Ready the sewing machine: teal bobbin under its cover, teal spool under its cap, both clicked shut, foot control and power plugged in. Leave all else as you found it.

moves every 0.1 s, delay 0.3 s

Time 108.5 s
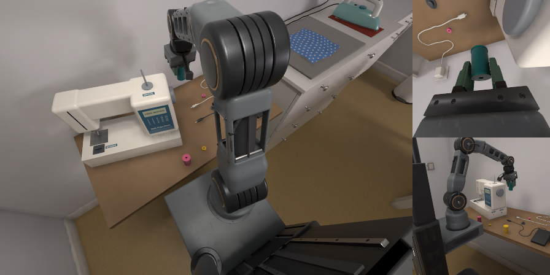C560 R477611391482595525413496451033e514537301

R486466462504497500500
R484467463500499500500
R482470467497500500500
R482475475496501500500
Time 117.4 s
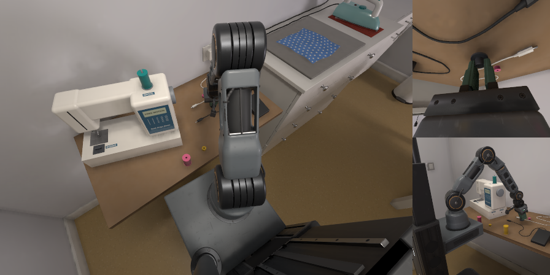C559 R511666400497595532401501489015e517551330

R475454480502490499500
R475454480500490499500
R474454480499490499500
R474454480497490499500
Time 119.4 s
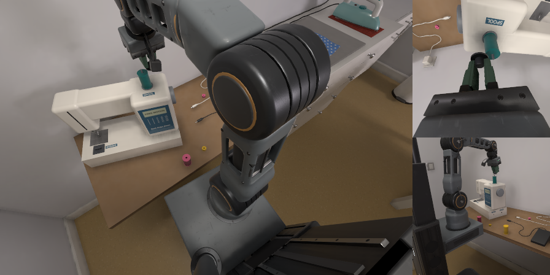C560 R458584367482595525418500443015e517534286

hold
R490501501
R481501502
R479502502
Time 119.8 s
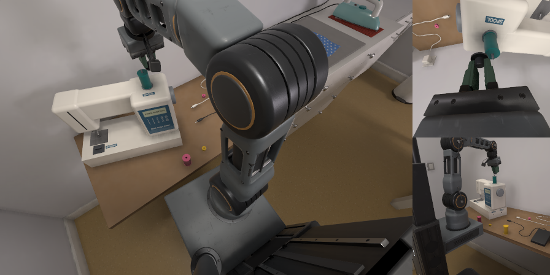C560 R458584367482595526418500443015e517534287

R484503501
R492505501
R497506501
R500507500
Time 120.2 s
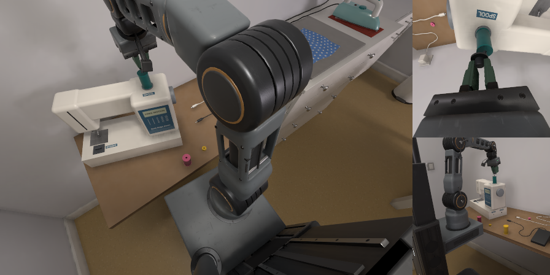C560 R452585368483595526418501443015e514535290

R500507499
R500507500
R500507500
hold
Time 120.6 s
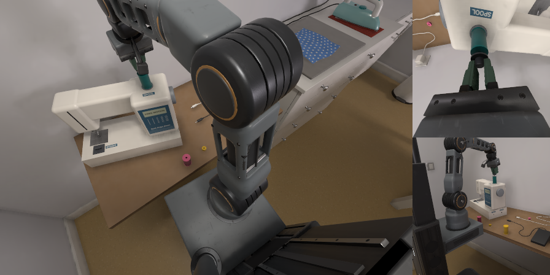C560 R449587368482595526418500443015e513535291

hold
hold
R500505501
R500509501
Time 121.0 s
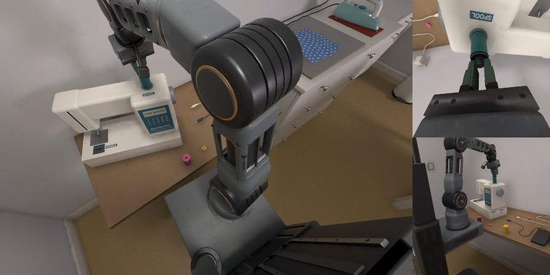C559 R449589368482595526418500443015e513535291

R500513501
R500515501
R500515501
hold
hold
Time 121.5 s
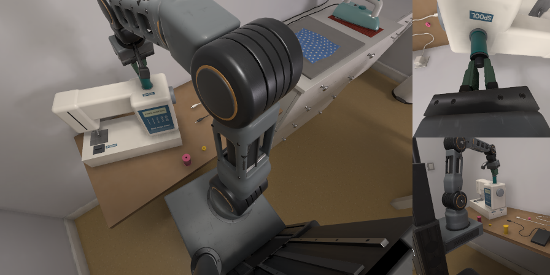C559 R449590368482595526418500443015e512535291

R500507501
R501501500499500499516
R501500500
R501499500
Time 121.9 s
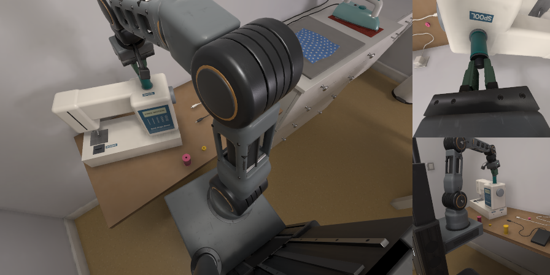C559 R449590368482595526418500443015e512535291

hold
hold
hold
hold
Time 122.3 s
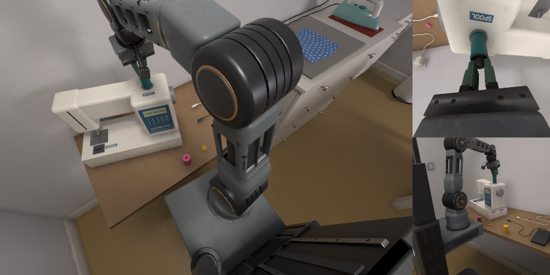C560 R449590368482595526418500443020e513535291

hold
R507492493499501500500
R517484487498503501500
R531486492493510503500
R541497503487518505500
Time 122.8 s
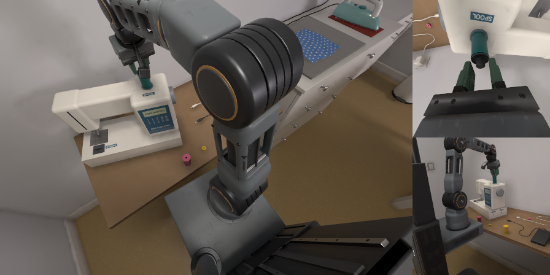C560 R450590368482595525418500443031e513535291

R543514512485524505500
R540526516485527505500
R536534517485527504500
R533538517485526504497
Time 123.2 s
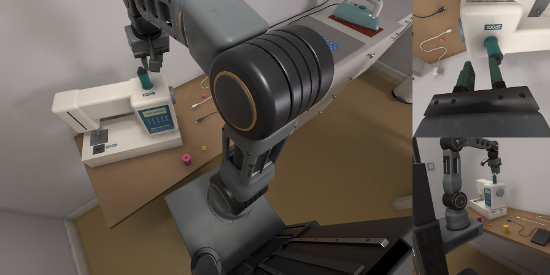C560 R464586366481597517409489460031e518534286

R530542515483525504497
R526545513481523505500
R522548510479521506500
R520549508478519507500
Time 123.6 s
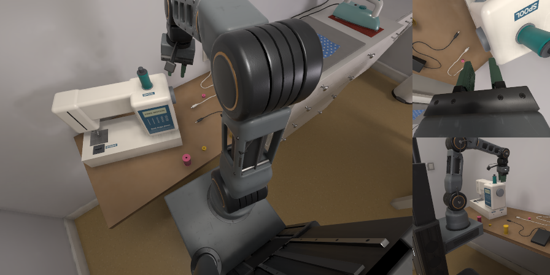C560 R479601373478598503402478501031e517535292

R517550506477517507500
R516550506476517507500
R515549506476517507500
R515549506476517508500
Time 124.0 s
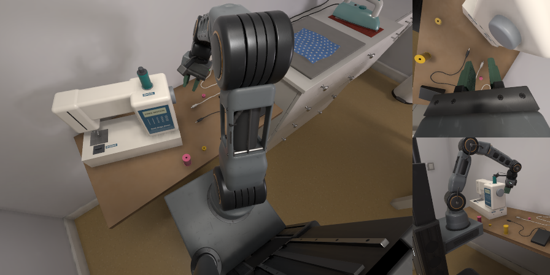C559 R488621377466592480411475538028e517539308

R515549506476517508500
R515548507477516507500
R511547505480514506500
R506544502484512505500
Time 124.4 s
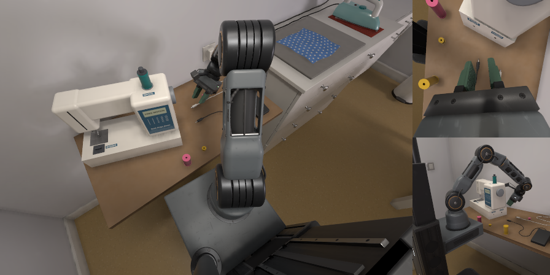C560 R495643379448576460426485566028e520551329

R501534499491507503500
R498521497497503501500
R496510497
R498504499500500500500
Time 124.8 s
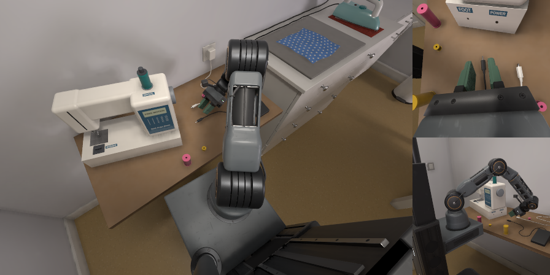C560 R499662381434558453442499581028e526569346

hold
R500500500
hold
hold
